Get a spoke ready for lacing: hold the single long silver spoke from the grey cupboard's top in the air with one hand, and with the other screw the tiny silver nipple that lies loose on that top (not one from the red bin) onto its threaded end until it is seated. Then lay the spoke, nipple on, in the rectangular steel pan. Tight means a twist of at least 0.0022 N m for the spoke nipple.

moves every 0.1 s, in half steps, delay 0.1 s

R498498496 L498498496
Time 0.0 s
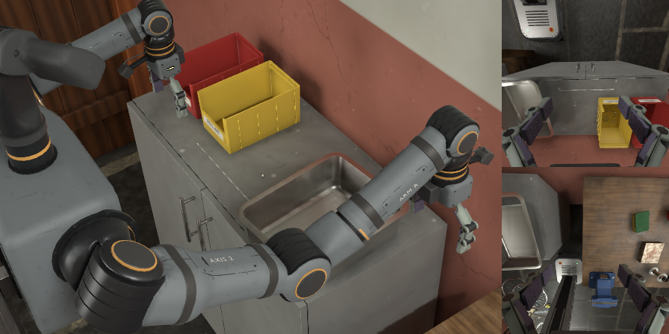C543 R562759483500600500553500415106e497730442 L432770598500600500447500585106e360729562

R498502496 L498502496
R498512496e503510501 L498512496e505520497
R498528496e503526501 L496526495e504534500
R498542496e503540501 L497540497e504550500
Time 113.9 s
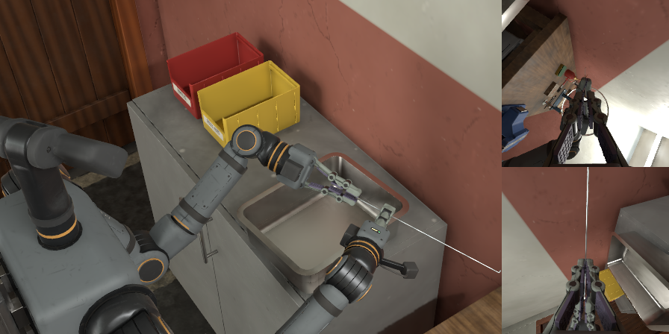C543 R543778511540525588465593489000e459804425 L526773521585526454541413526006e419799509

L497496499611534436500
L497498499610534437500
L497498499589526450500
L497498499551514472500
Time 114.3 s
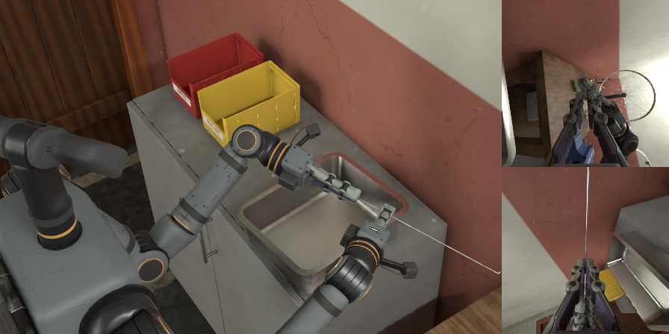C543 R543778511540525588465593489000e459804425 L526773521585526454498414448006e419799509

L497498499519506489500
hold
hold
hold
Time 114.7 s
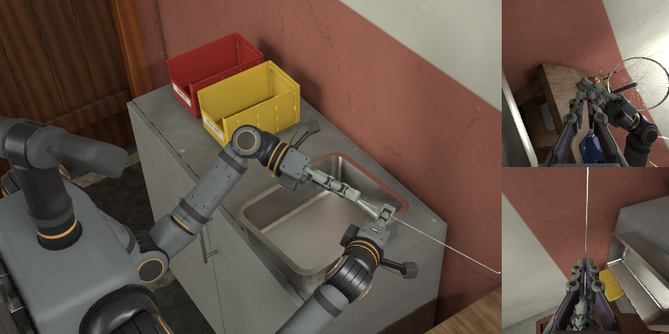C543 R543778511540525588465593489000e459804425 L526773521585526454493419441006e419799509

L497496499500500500518
hold
hold
hold
hold
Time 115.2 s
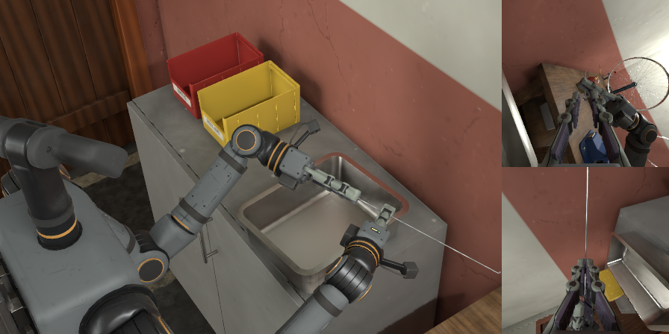C543 R543778511540525588466593489000e459804425 L526773521585526454493419441023e419799509

hold
L483494506
L456486520498500501500
R489498501500496500500 L437480527495504504500
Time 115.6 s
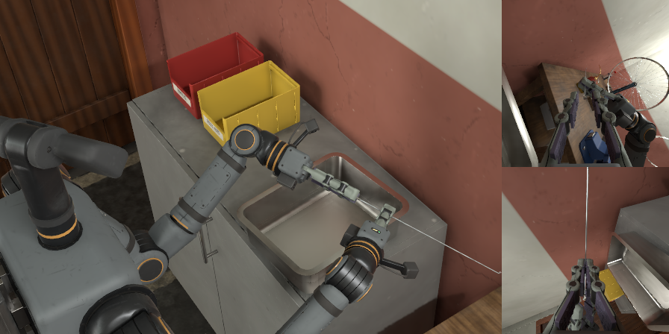C543 R543778511540525588465593489000e459804425 L525772522585526454493419441024e419799510

R476498500499488498500 L435480526492510510500
R459500501501480497500 L443480515487516519500
R443502500500470496500 L452480505481522526500
R430500497502462495500 L455480498479526532500
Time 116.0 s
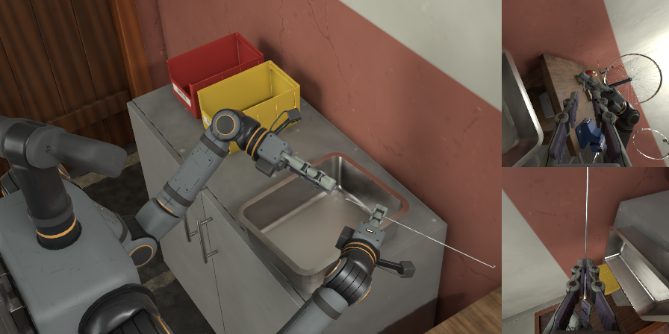C543 R537779512531525592468594485000e458805423 L512769526577531445497414449024e412799524

R422498494501458493500 L452478500479528536500
R418494489503456492500 L447472504480528538500
R417492487505456491500 L441468510483528539500
R417490483507456492500 L445472505485526535500
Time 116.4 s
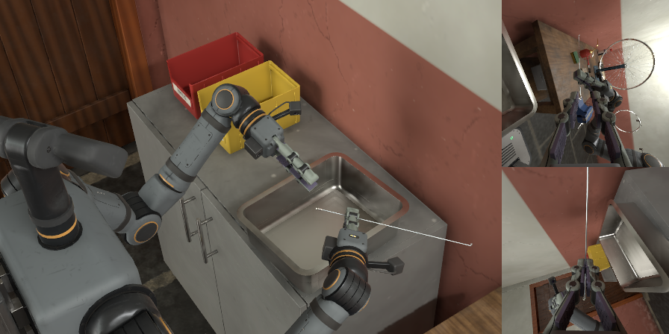C543 R524778510510523597477595480000e458806419 L505765527561537430508409459024e413794533

R418488480508456490500 L457482493490522531500
R418486476508458490500 L481496473493514523500
R419484471510458489500 L506514451497508512500
R421482466513458490500 L516518449498504505500
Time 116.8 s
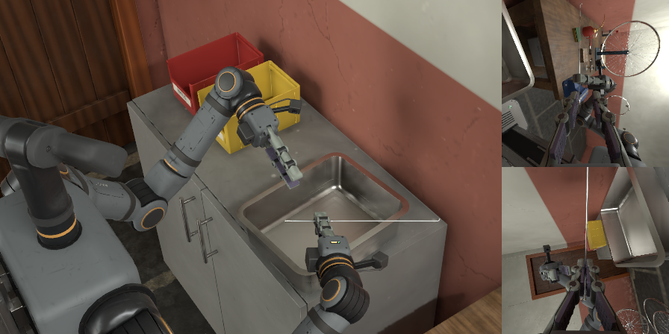C543 R507776506483518597490597480000e458807412 L499763523545542421520409463024e419790535

R423480462515458489500 L511512466
R424480460515458489500
R424480460517460488500
R438482467513468490500
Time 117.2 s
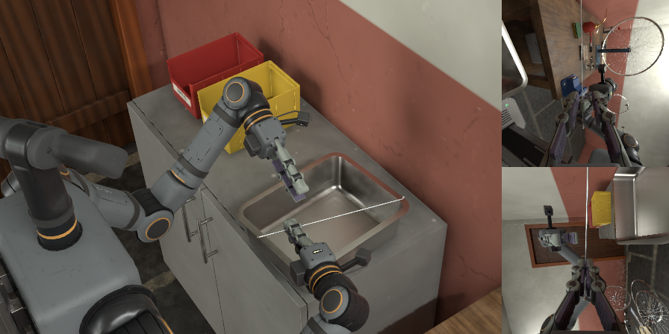C543 R495773500462512592500599487000e459807407 L501765519544542420520409463024e421791531

R464490479508480494500
hold
R497498497
hold
